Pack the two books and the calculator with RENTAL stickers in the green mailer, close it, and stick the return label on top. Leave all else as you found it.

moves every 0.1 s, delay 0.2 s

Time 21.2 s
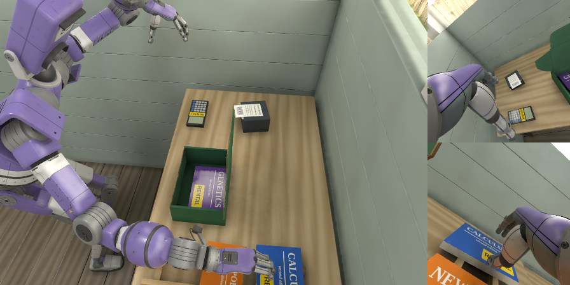C548 R529727334555584495583445493051t515514624i521580625m504581625r488581622e414709362 L459642499500600500401500487096t515512623i521394624m504394625r487393622e412641551

R508523500500500503500
R506518499500500500500
R506514500500500498500
R506510500500500497500
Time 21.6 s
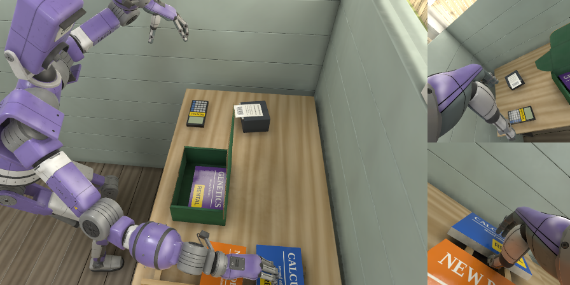C548 R532735334552585495585448493051t515514624i521580625m504581625r488581622e419705364 L459643499500600500401500487096t515512623i521394624m504394625r487393622e412641551

R506507500500500497500
R506505500500500496500t500499500
R505503499499501496500
hold
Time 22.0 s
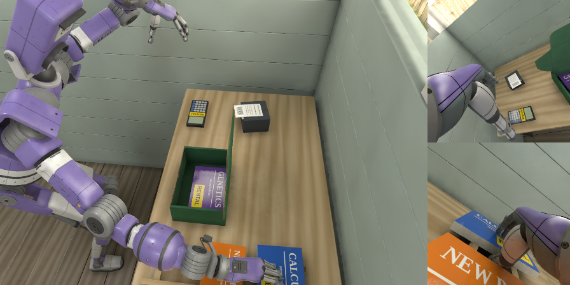C548 R535738334556583496583444493051t515514624i521580625m504581625r488581622e421704366 L460643499500600500401500487096t515512623i521394624m504394625r487393622e412641551

R501500500500500499500
hold
hold
R500500500t500503500i500497500m500497500r500497500
